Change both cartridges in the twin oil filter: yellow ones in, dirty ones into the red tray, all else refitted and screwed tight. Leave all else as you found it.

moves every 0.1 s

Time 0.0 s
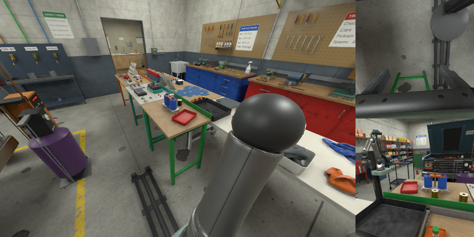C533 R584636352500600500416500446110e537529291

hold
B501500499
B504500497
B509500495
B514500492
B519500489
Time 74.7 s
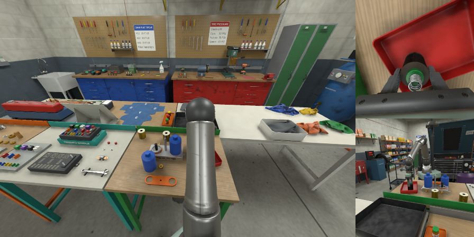C533 R539657407500600500492500400057e518549334

hold
hold
R499501500500500500517
hold
hold
hold
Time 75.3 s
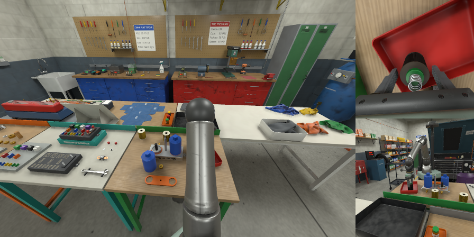C533 R539658407500600500492500400074e518550334

R500496500
R500490500
R501477500e496493492
R500462500
R494454502500503502500
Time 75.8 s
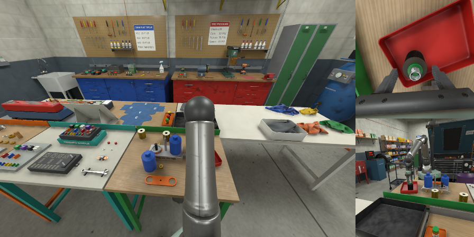C533 R539648407500600500492500400074e517546330

R486457504500507504500
R474466508501509506500
R461475511501510507500
R453484513501511507500
R450491515502511507500
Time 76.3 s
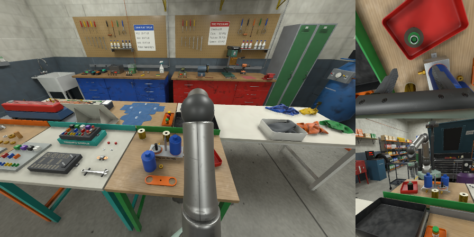C533 R522631411490599503475500403074e513543326

R450495515502511508500
R449498515502511508500
R449501515503511507500
R449503515504511507500
R451504515504511507500
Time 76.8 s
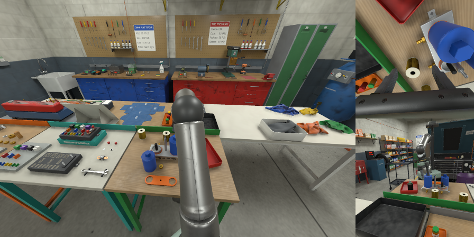C533 R494630420478597511455500410074e506545327

R450505516504511507500
R450506516503509505500
R451507515502506503500
R452508514501503502500
R452509514e475518512
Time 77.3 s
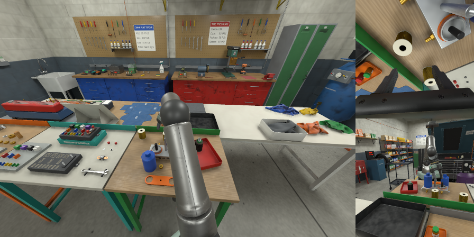C533 R467634428472594519443500418074e496551332

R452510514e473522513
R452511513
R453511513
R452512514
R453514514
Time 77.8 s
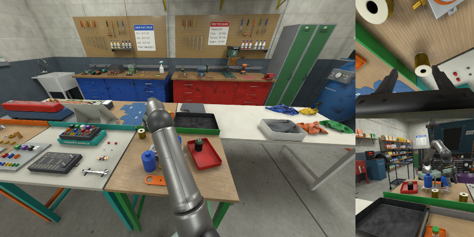C533 R443639435472594519443500418074e482565340

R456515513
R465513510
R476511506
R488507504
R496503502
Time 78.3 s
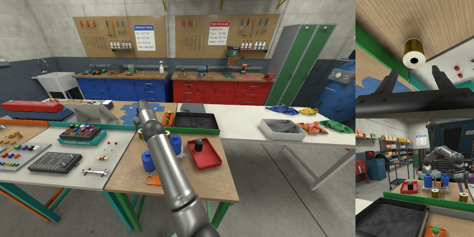C533 R424646440472594519443500418074e474581346

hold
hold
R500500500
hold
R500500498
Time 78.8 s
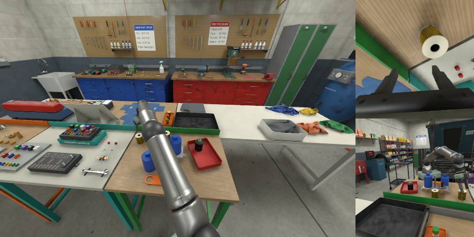C533 R424646440472594519443500418074e474581346

R500501494
R500506489
R500515483
R500522485
R500523493
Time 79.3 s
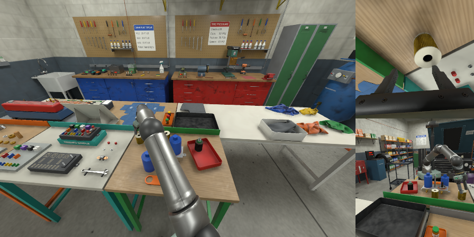C533 R424652434472594519443500418074e474575342

R500520499
R500521500500500499503
R500523500500500498478
R500523499
hold
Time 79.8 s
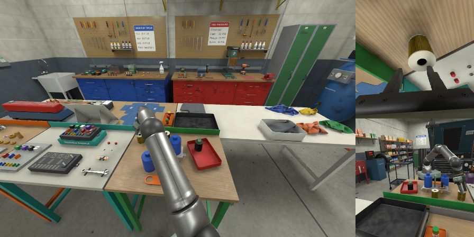C533 R423653435469593519443498418052e474575343

hold
hold
hold
R501516500
R502508500
R502495500
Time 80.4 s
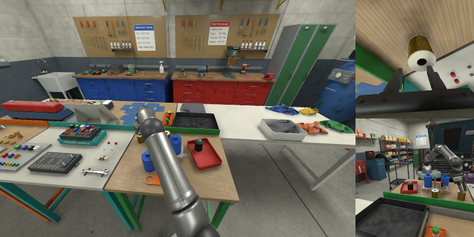C533 R424653434470594518443498418052e474574342

R502484499501500497524
R501480493
R502488486
R501495486
R501497490
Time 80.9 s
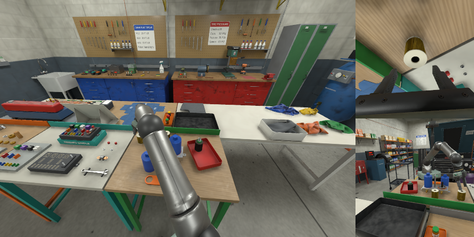C533 R424647429472594519443500418076e474567337

hold
R501499499
hold
hold
R500506500
R500513500
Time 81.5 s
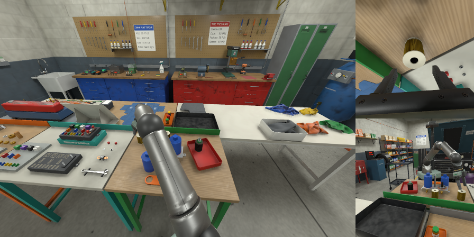C533 R425647428472594520443500418076e474566336

R501522500
R501526500
R500523499e495508503
R500516499
R500507500
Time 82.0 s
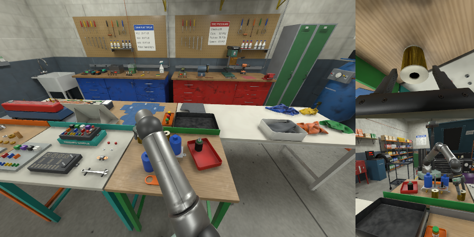C533 R425658427472594519443500418076e473570338

hold
R500500500
R499500500500500500476
hold
hold
